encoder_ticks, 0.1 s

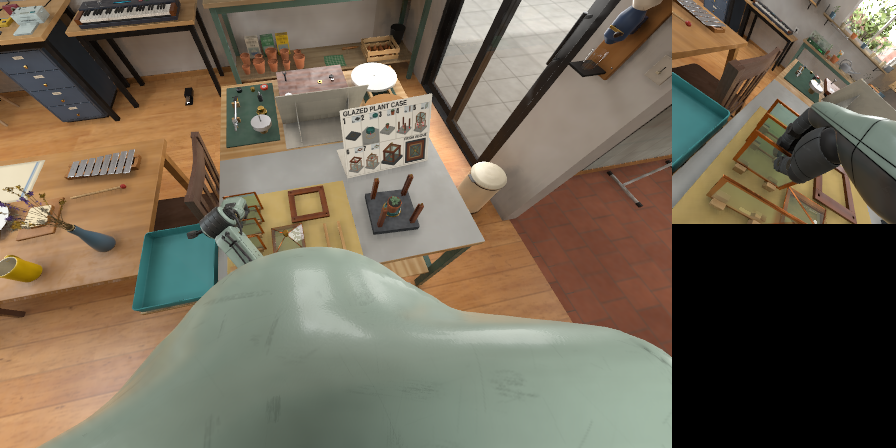R joints -30 9 99 -20 -75 31, 587 237 137, 2 0 -100, 100 -3 2, 0, tips 20 47 148, 30 64 150, 8 64 150, -13 50 70. Torso joints 773. Camera 92 -15 934, 45 -11 -89, -23 -97 0
1705,2151,3177,1825,1193,2403,0,20,47,148,30,64,150,8,64,150,-13,50,70,773

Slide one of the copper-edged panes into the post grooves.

1704,2158,3199,1828,1163,2393,0,22,65,141,29,57,146,7,54,145,-13,51,68,773
